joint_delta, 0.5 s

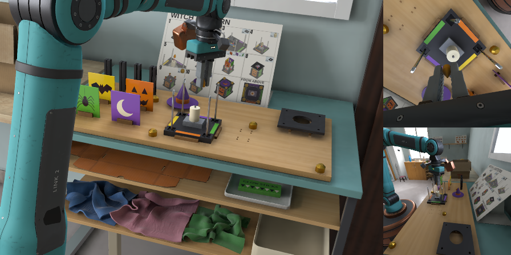R joints 10 8 93 1 80 -70, 724 -115 168, -3 2 -100, -87 50 4, 13. Camera -422 -457 607, 86 27 -44, 33 -94 7

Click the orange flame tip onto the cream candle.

R490497556504449510487
